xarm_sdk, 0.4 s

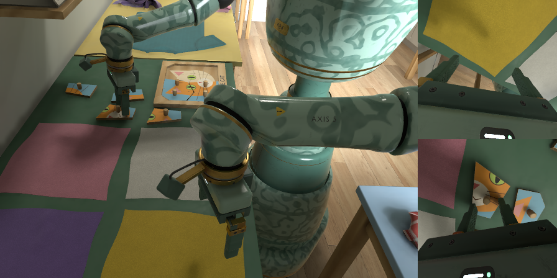R 529 -142 786, 7 1 -100, 14 -99 0, 44. L 438 351 864, -1 1 -100, 0 -100 -1, 110. Base. Camera 581 631 1307, -30 -70 -65, -94 35 5
right.set_servo_cartesian([528.8, -142.3, 785.5, -180.0, -4.3, 7.9])
right.set_gripper_position(339)
left.set_servo_cartesian([437.8, 351.5, 863.8, -179.7, 0.3, -0.1])
left.set_gripper_position(850)
base.move(0.0, 0.0, 0.0)

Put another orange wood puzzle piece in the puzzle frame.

right.set_servo_cartesian([540.4, -140.3, 780.8, -180.2, -4.7, 7.9])
right.set_gripper_position(362)
left.set_servo_cartesian([437.6, 351.3, 863.8, -179.7, 0.3, -0.1])
